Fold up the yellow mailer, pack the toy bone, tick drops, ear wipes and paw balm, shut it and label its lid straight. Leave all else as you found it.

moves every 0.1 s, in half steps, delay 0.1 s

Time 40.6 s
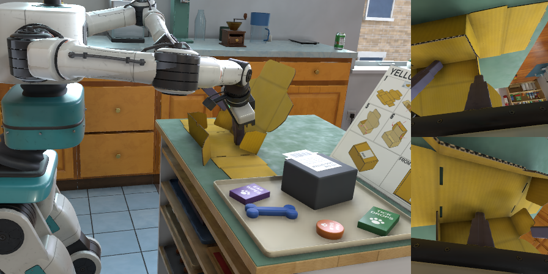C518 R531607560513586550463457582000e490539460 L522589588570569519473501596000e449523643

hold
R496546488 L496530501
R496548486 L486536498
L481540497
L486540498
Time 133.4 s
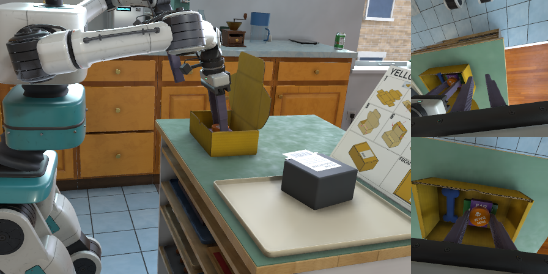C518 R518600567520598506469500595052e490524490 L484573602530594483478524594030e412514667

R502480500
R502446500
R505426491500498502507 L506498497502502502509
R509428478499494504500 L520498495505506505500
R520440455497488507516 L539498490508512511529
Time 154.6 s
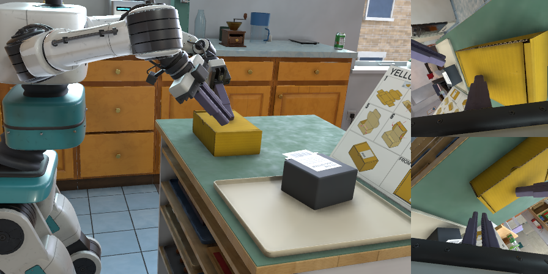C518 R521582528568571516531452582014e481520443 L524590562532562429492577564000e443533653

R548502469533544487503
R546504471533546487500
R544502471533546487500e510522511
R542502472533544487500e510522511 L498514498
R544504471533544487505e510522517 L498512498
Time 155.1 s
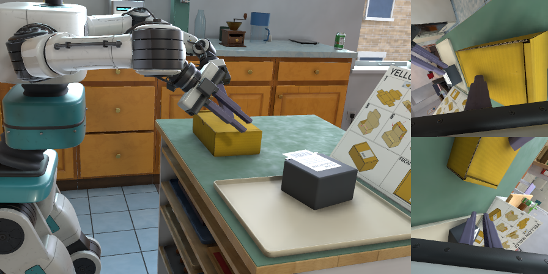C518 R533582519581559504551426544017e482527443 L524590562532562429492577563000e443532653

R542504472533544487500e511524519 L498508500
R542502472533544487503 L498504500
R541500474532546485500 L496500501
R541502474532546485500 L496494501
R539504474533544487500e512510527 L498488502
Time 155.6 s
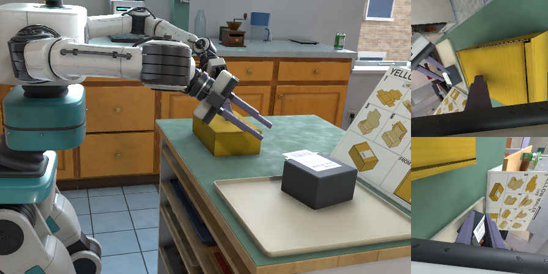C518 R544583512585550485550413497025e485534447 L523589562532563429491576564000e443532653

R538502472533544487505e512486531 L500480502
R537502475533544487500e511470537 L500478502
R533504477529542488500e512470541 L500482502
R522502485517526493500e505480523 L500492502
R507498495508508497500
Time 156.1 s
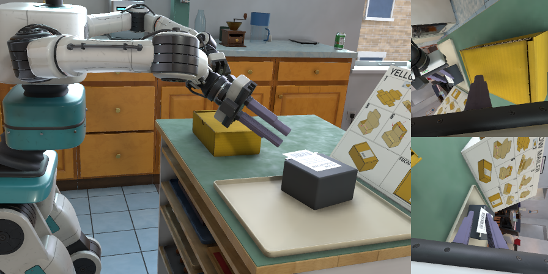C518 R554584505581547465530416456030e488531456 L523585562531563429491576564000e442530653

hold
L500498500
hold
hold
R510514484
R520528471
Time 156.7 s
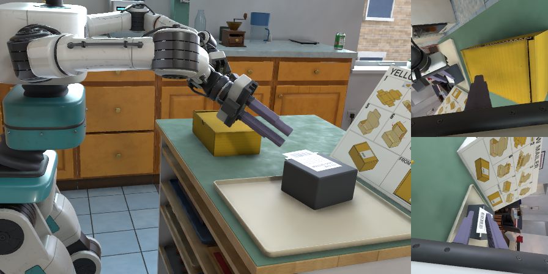C518 R555584505581547465529416454030e489530457 L523585562531563429491576564000e442529653

R521530467
R518522469
R518512471
R516506473500500500488
R512496482
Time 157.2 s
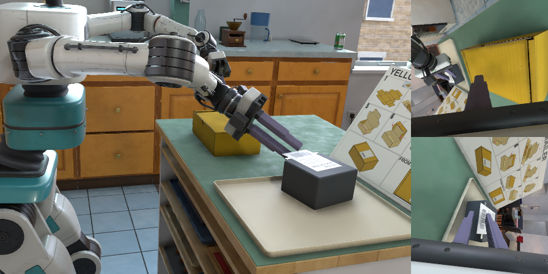C518 R560590496581547465529416454030e487533452 L523585562531563429491576564000e442529653

R505488493500500500478
R502482498
R501488496
hold
R500496498
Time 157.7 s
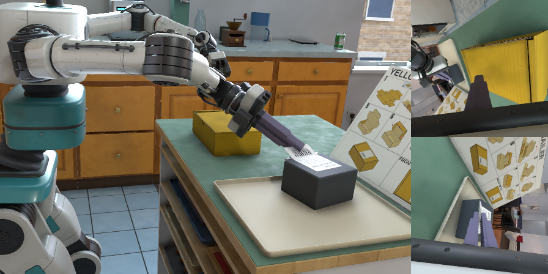C518 R561587494581547465529416454006e486532449 L523585562531563429491576564000e442529653

hold
R500500500500500500494
hold
hold
hold
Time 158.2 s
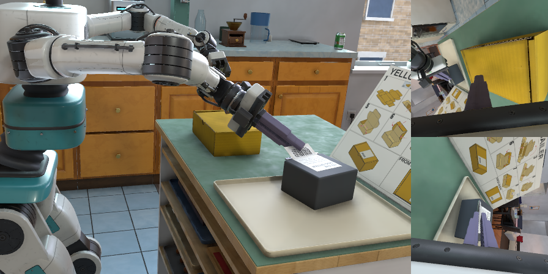C518 R561586494581547465529416454001e486532449 L523585562531563429491576564000e442529653

hold
hold
hold
hold
R498486500
R498470498
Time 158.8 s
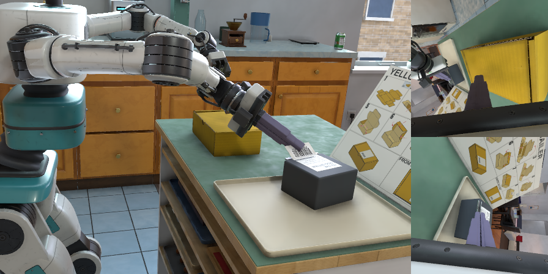C518 R562586494581547465529416454000e486532449 L523585562531563429491576564000e442529653

R499456492
R504452487 L500498502
R506450489 L502494514504498501500
R507452491e490472489 L504488530511498505500
R503454493 L507480549519498505500
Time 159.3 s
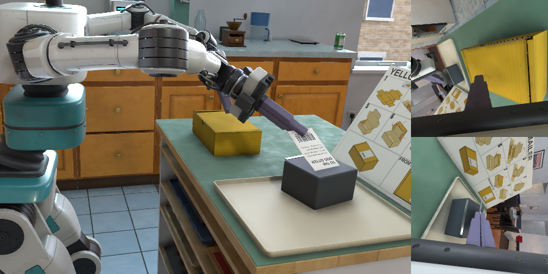C518 R562575492581547465529416454000e484527446 L523584563531564430491575565000e441528653

R502458498500498500500 L509474559523498507500
R494466513500490500500 L510476553519498507500
R484474531500482500500 L508482539515498506500
R471484551500470500500 L503492524510498503500
R459494566500460500500 L501496510
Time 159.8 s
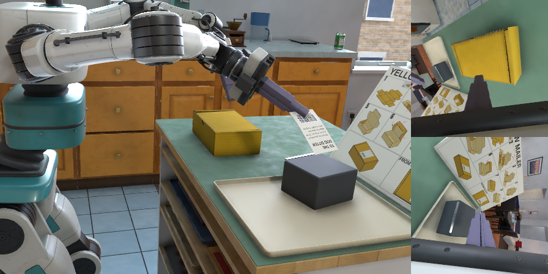C518 R561565494583547471533416456000e481522443 L525579577529577442485563576000e441520652

R453500578500456500500 Le500494498
R451500582500454500500
R449502584500454500500e487498480
R447502582500452500500e485496482
R447506582500452500500
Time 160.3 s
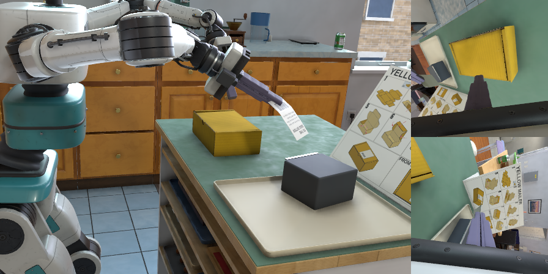C518 R548565515588547506547416473000e477522437 L526578578529578444485561578000e441519652

R447508580500454502500
R445510581500454502500
R443510581502452502500
R443512581502452500500e497504494
R443514579500452500500
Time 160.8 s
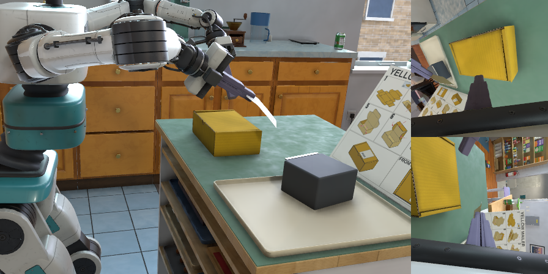C518 R533567537576548543555416496000e475524434 L526578578529578444485561578000e441519652

R441514579500452500500
R444512573500456502500
R466506543500472502500
R488502514
hold
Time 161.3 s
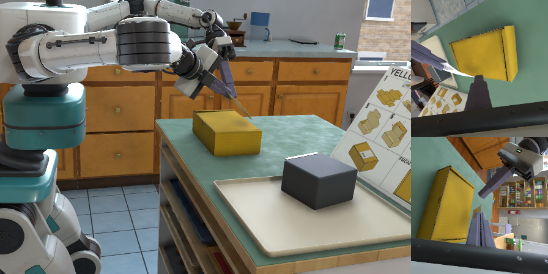C518 R519569556555548569552416517000e477524436 L526578578529578444485561578000e441518652

hold
hold
hold
R500510502
R499522504e507512505
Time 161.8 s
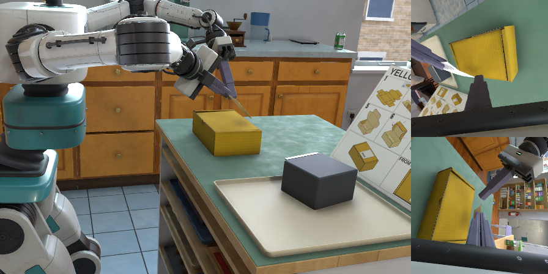C518 R519570556554548569552417517000e477524435 L526578578529578444485561578000e441518652

R497526505e507514505
R492528503e507518503
R488526500e504520499
R483526496e501520496
R483528494e499520494 L500502498
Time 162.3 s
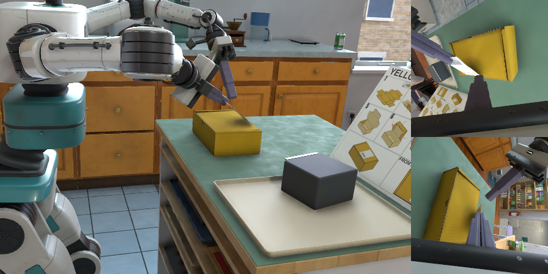C518 R517576557554548569552417517000e478528436 L526578578529578444485561578000e441518652

R485528494e499520496 L499502492
R490526497e501518496 L498502474
R494520499e502514498 L498504458
R495520497e500516500 L497512450
R496520499500498500500e500512498 L501514451
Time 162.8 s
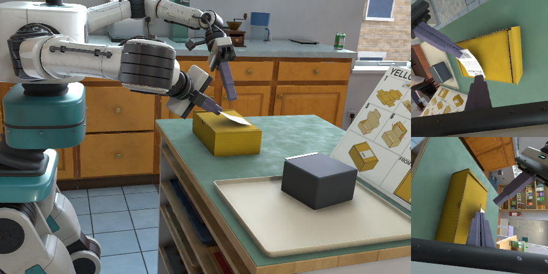C518 R514583556554548569552416517000e479534436 L525579573529578444485561578000e442518650

R498516498 L505516453
R498516498 L507520452
R498516500 L510524456
R500512500e500520500 L509522462
R500506500e495522497 L503524475
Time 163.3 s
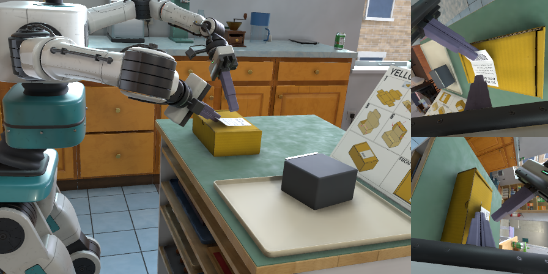C518 R513588555553548570552416517000e479537436 L527584560529578444485561578000e449518642

R500502500 L498524488e505504493
R500500500 L495524495e502500498
L493522497
L496516499
L496510501
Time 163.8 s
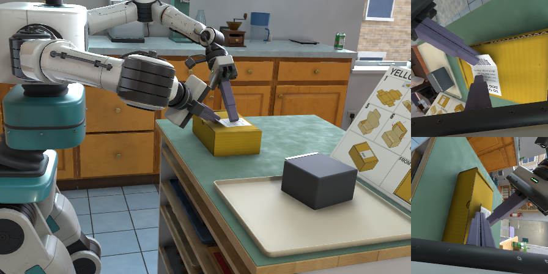C518 R513589555553548570552416517000e478540435 L526590556529578444485562577000e450519640

R500500500
hold
R500500500500500500510
R500498500500500500508
R500494500500500500511
R500492500
R495494497
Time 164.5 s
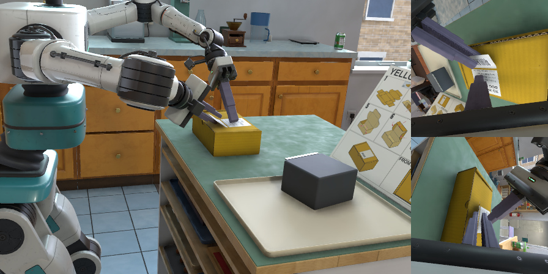C518 R513588555554547570552416517010e478539435 L526590556529577444485562577000e450519640

R492490489
R487486482
R486482474
R489476467 L498504500
R501466453 L496496501
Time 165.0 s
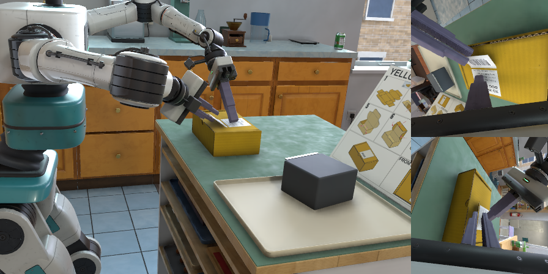C518 R511585552554548570552416517011e475538431 L526590556529577444485562577000e450519640

R510458446 L492486499
R512466458 L475486494
R507480479 L458492488
R503494493 L458504488
R502498498 L468512490
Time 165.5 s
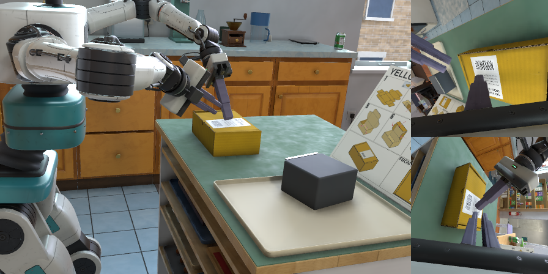C518 R512576541553548570552416517011e464533420 L521588554529578444485561578000e448516642

L483518492
R500500500 L493516497
L500498500
L508484503
L532482510
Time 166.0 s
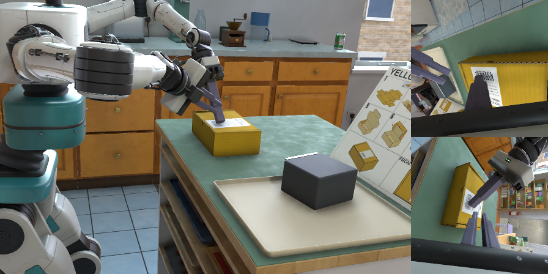C518 R512576541554548570552416517011e464533420 L516590553529578444485561578000e447515642

L553490517
L564498521e522524483
L563500519
L551504515
L536510511
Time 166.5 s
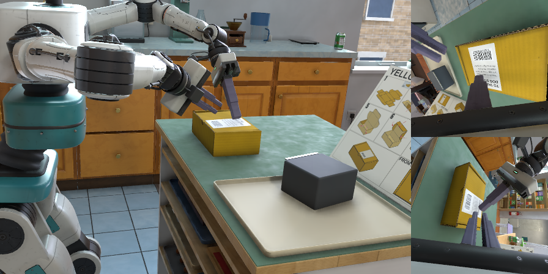C518 R512576541554548570552416517011e464533420 L530587557528578444485561578000e452520639

L519514505
L506516501
L502512500
hold
hold
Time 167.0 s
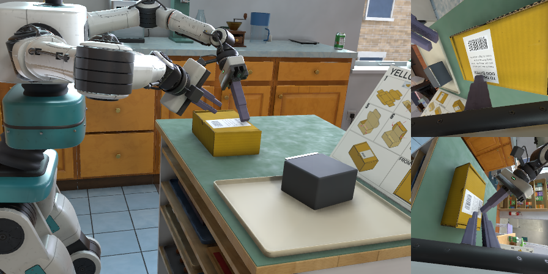C518 R512576541554548570552416517011e464533420 L535590559529577444485562577000e454524637

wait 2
R502502500
hold
R502502498
hold
R502502500
R502500500500500500503 L500506502
L495484511
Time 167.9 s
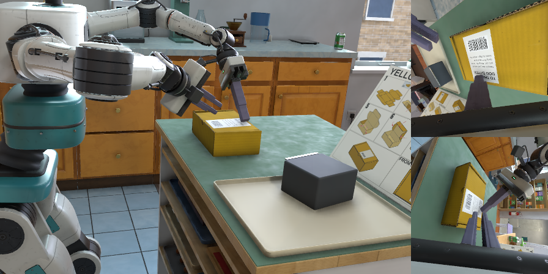C518 R512576540554548570552416517011e464533420 L535590559529577444485562577000e454524637

R503496495500500500513 L487462524502500500516
R506488483 L470448545500500500500
R508482471500500500512 L451450564500500500530e446470558
R511480464 L442454573e434472564
R513478462500500500512 L438456578500500500540e430480563
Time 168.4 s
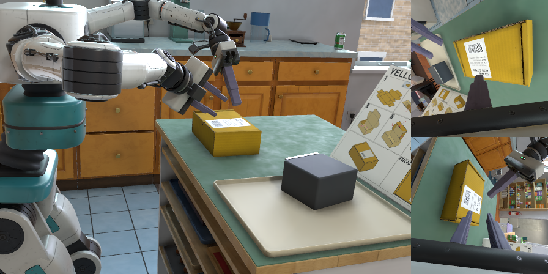C518 R514574536553548570552416517037e460532417 L527579570529578444485561578003e446518646

R513478462 L438456578500500502531e428488559
R513478464500502500511 L438456578500500502524e425494555
R513478464 L438456578e424498549
R513480466 L442460573e429500540
R507486479 L462476544
